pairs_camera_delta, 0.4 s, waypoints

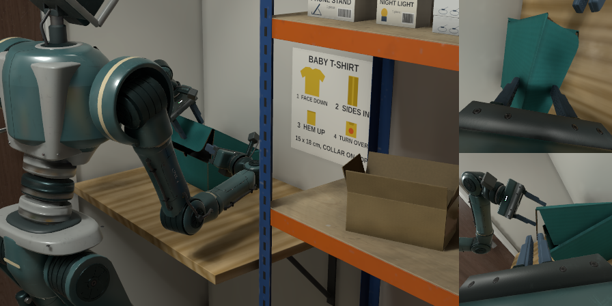R -50 -12 1973, -56 -33 76, 75 17 63, 10. L -116 -78 2089, 39 73 56, -68 64 -36, 64. Base. Camera 754, -1 -95 -31

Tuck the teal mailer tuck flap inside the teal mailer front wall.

R: position x=+0 y=+0 z=+1 rotation rx=+0.0 ry=-0.1 rz=+0.0 | L: position x=+1 y=+2 z=+2 rotation rx=+1.9 ry=+0.8 rz=-2.3 grip=-3 | base forward=+0 left=+0 turn_left=+0.0
